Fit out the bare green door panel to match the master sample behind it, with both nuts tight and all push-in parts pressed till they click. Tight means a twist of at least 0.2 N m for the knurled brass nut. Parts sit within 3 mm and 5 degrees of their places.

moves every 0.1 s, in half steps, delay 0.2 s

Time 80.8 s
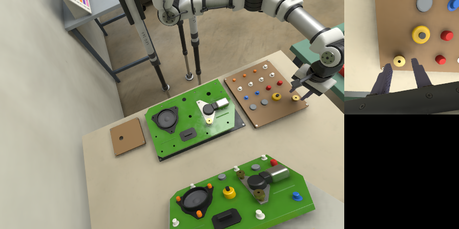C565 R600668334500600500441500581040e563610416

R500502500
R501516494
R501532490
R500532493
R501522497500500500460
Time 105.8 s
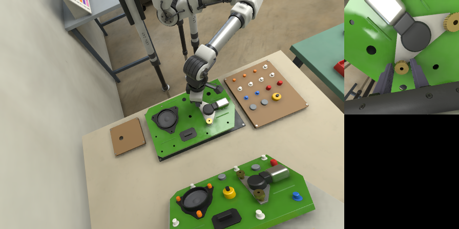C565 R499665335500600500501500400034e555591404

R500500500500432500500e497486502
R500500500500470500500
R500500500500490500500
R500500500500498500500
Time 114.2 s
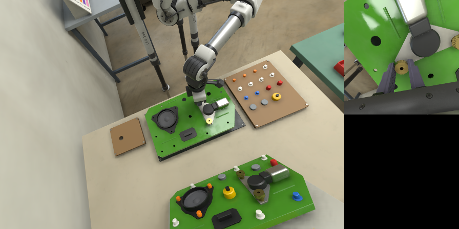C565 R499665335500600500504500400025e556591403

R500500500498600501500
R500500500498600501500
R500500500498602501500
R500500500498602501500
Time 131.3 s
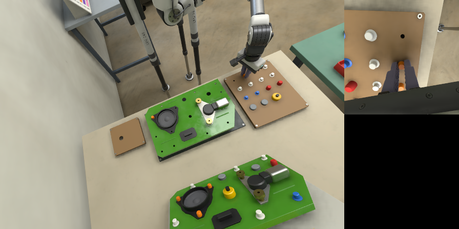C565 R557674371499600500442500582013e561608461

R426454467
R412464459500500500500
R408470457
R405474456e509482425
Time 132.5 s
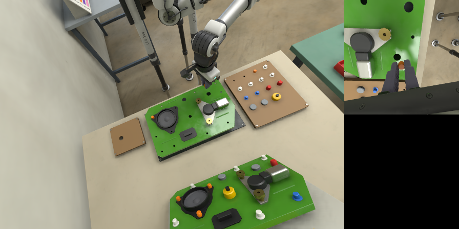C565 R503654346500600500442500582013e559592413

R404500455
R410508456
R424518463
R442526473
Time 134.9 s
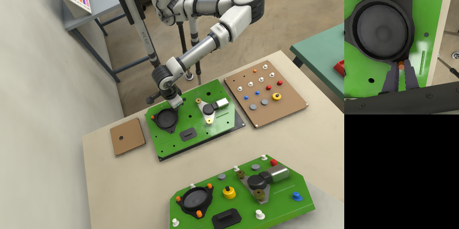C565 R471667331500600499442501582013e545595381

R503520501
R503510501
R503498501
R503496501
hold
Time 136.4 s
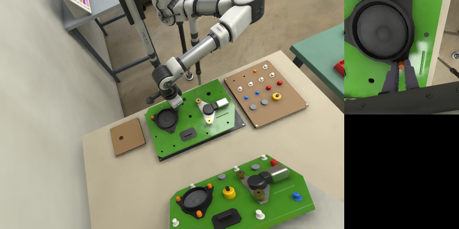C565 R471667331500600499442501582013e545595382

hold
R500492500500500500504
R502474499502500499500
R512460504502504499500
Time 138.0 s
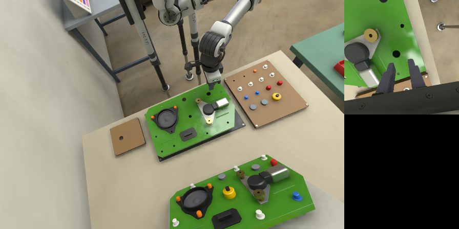C565 R515658351499600499483500598027e563599428

R594514542499526498500
R596516543499526498500
R596518543500526500500
R594520542500526500500
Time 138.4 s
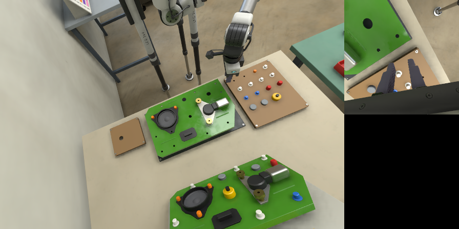C565 R539661361500600499505501600027e563605451

R591522541501526497500
R583522537501526497500
R570522531500526500500
R553522523500524500500
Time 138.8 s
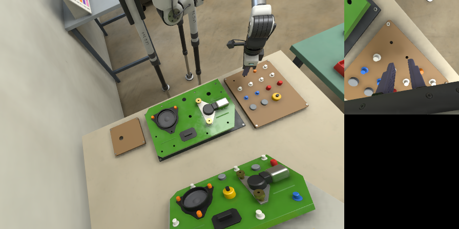C565 R559666370500600500524500597027e560610462

R533520514499520498500
R519514507499514498500
R507506503502508499500
hold
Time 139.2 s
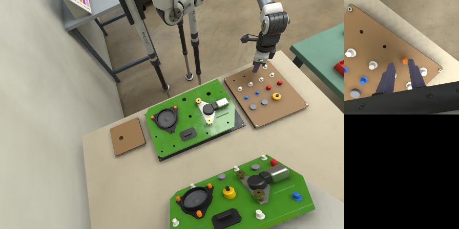C565 R569670375499600500539501592027e560612465

R500500500
hold
R500506500
R499518503
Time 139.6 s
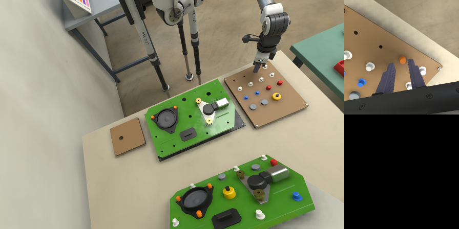C565 R570671375500600500542500591027e560613465

R500526504
R499524503
R500516500498500501473
R500510500
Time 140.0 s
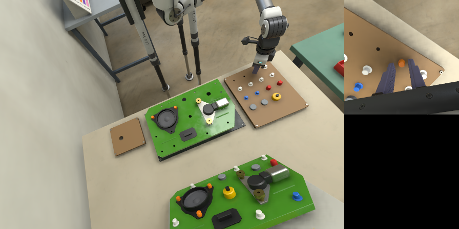C565 R570675376500600500542500591027e559615465

hold
hold
hold
hold
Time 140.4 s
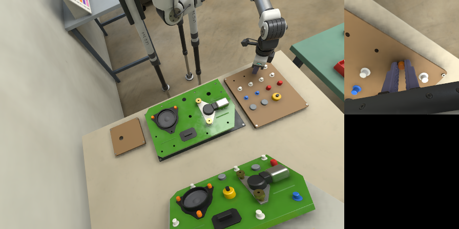C565 R570677376499600500542500591013e559616466

hold
R500482500
R496462498
R482446488
R461440473
R440448458502506499500e512476456
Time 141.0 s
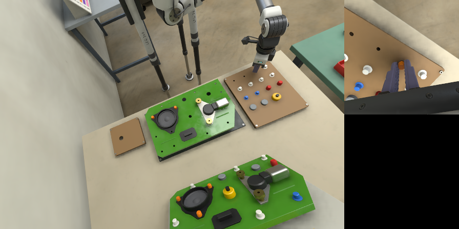C565 R570673376499600500542500591013e559614466

R426460448502510499500
R419470440500512500500
R418474439498512501500
R416478440500512500500
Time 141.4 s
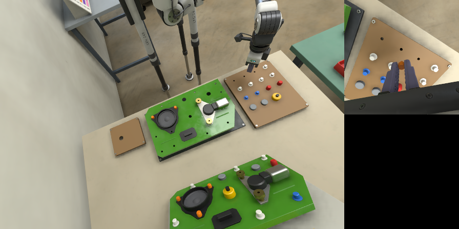C565 R556660366500600500546500589013e562607454

R416480440500512500500
R416484440498512501500
R416484440499512503500
R415486438501512502500
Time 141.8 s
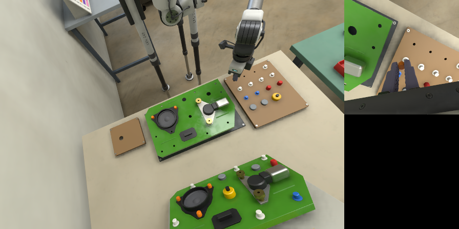C565 R539656354501600500553500585013e564603441

R415488438500512500500
R415490438500512500500
R415492438498512501500
R415494438498512501500
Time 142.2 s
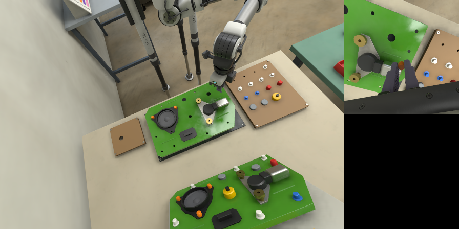C565 R521653341500600500561500580013e562600420

R415494438498512501500
R415496438500512500500
R414498436500510500500
R414502436498512501500
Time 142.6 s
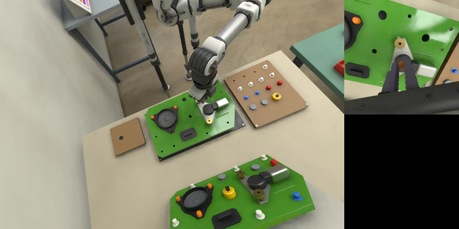C565 R499651326500600500568500573013e553598394

R415506438498512501500
R418510439497512499500
R420516442497512499500
R434524452500512500500
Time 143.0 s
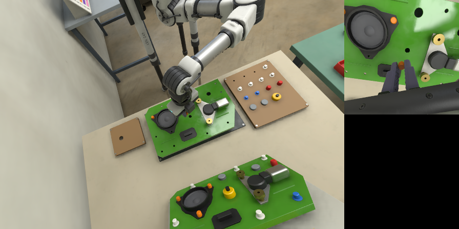C565 R480652312500600500574500567013e541598376

R450526463500512500500
R470526476498510501500
R486522490498508501500
R496514498
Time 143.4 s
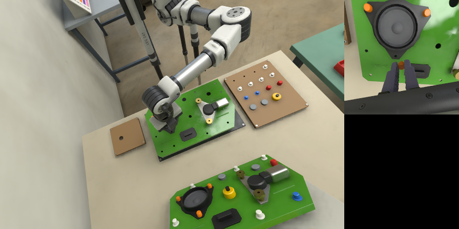C565 R467657303500600500580500560013e531601365

hold
R500500500
hold
R500502500
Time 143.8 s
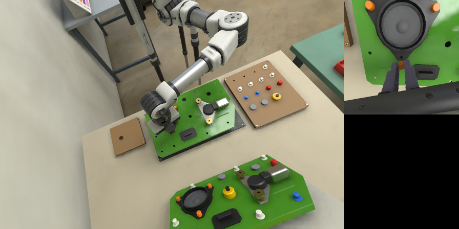C565 R466660302500600500582500558013e531602365

R500510500
R498520501
R498524501
R500522500
R500518500
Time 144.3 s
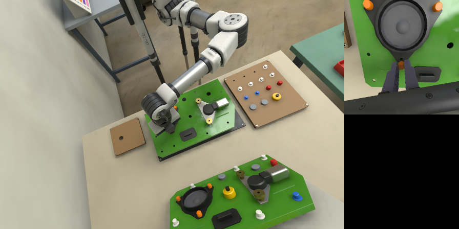C565 R466663302500600500582500558013e531603365

R500516500
hold
hold
hold
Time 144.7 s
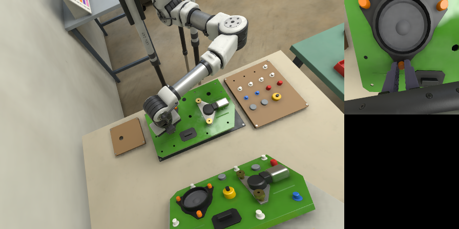C565 R466666302500600500582500558013e531605365

R500510500
R500520500
R500520500
R502520499
hold
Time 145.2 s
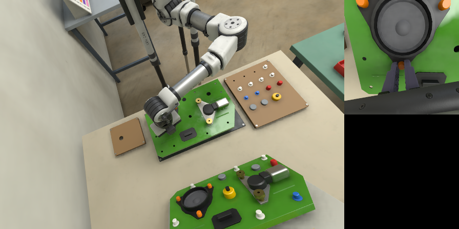C565 R466668302500600500582500558013e531606364

R502518499
R502508499
R502496499
R502494499
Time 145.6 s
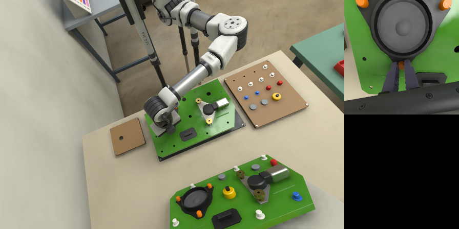C565 R466668302500600500582500558013e531606365

hold
hold
R500500500
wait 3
R501500502500500500510
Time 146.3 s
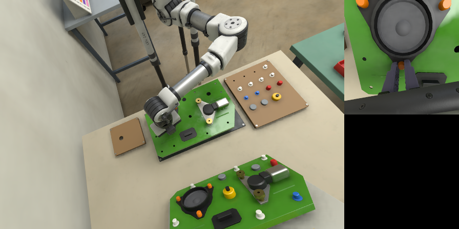C565 R466668302500600500582500558013e531606365

hold
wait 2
R500498500
hold
R499492498500500500524
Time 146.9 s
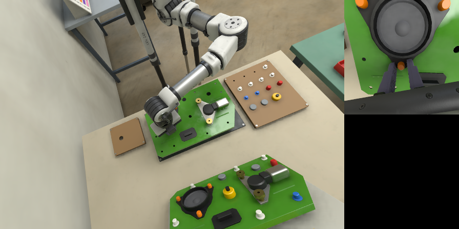C565 R466668302500600500582500558023e532606365

R502474499
R514458503500498500500
R544454512500494500500
R572462523500490500500
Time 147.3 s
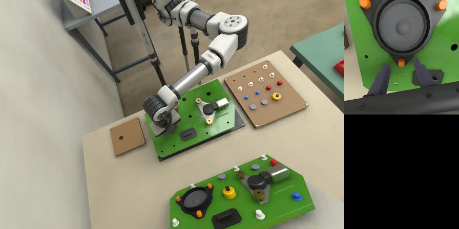C565 R467662302500600500581500558047e532603366

R592474529500488500500
R600484530500488500500
R603492531500488500500
R603498531502488499500
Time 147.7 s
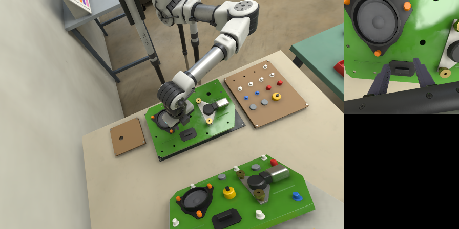C565 R486656308500600499576501565047e543600378

R603500531502488499500
R602500532500488500500
R602502532500488500500
R603506531500488500500
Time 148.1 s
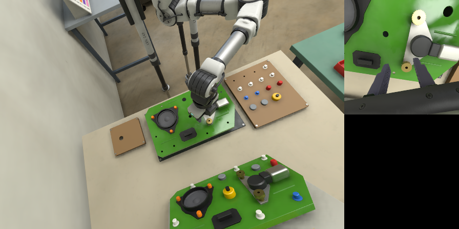C565 R505656314500600500571500570047e551600389

R602508529500488500500
R602506529502488499500
R603508531502488499500
R603510531500488500500
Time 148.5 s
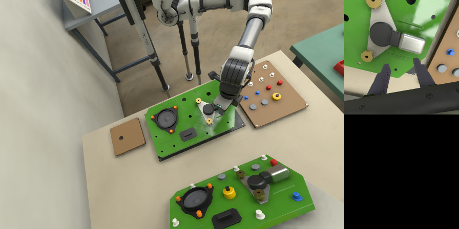C565 R531657321500600500563500577047e560602407

R603510531500488500500
R602512529500488500500
R600514530500488500500
R600516530501488497500
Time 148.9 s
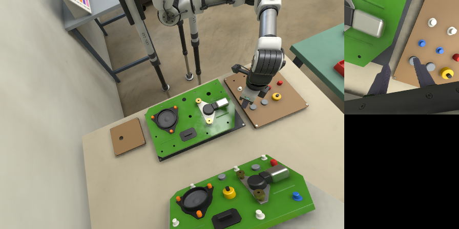C565 R551659327499600500557501582047e562604416

R600518530501488497500
R594518528500488500500
R579520523500488500500
R559520517499490498500
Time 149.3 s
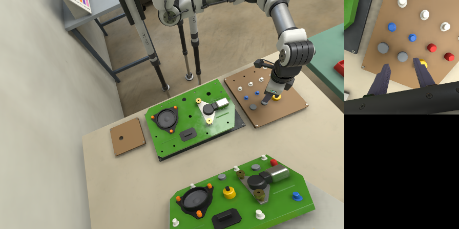C565 R572663334500600500549500587047e564606423

R538518511499490498500
R520514506
hold
hold
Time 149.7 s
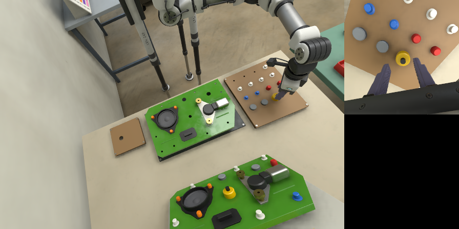C565 R584667337500600500542501591047e564609425

R500500500500498500500
hold
hold
R497518499
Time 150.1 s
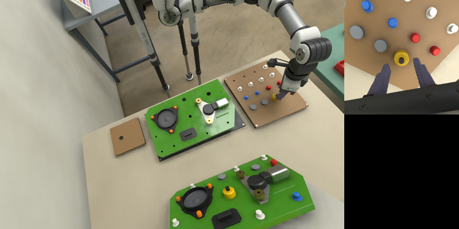C565 R584667337500600500541501591047e564609425

R497536499
R498538501
R500528500
R500520500
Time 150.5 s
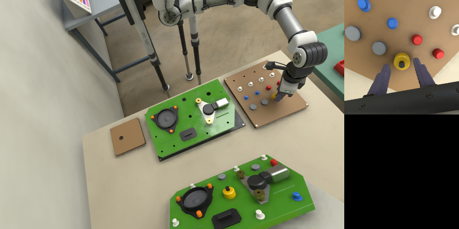C565 R584672337500600500542500591047e564611425

R500512500500500500460
R500506500500500500460
R500504500500500500460
R500502500500500500460
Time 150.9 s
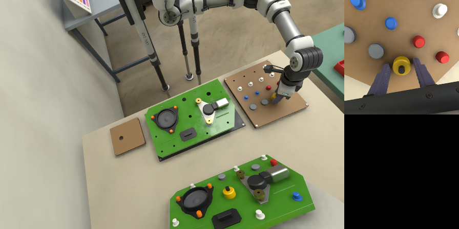C565 R584676337500600500542500591040e565613425

hold
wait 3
R500482500
R496460498
R472444494
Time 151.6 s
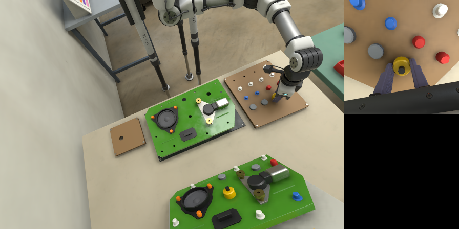C565 R584676337500600500542500591033e565613425

R444440491
R419446485
R404458483
R397468481
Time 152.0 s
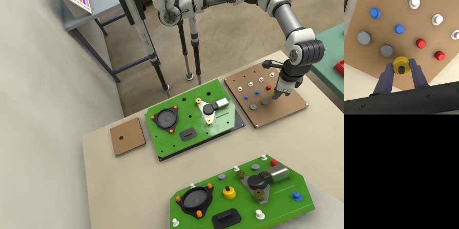C565 R576664336500600499541500591033e564606425

R394474480
R394478480
R393480481
R393484481
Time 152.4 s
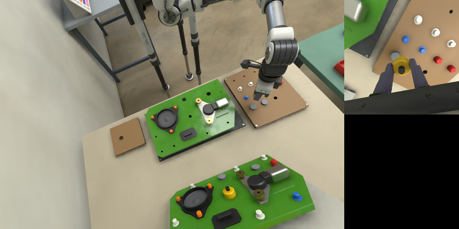C565 R553657331500600499542500591033e563601421

R392488479
R393490478
R393492478
R393496481
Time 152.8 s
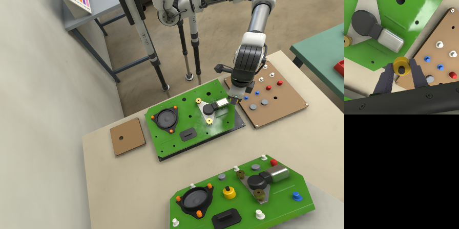C565 R533654328500600499541501591033e561599414

R393500481
R394506480
R397512481
R413518483
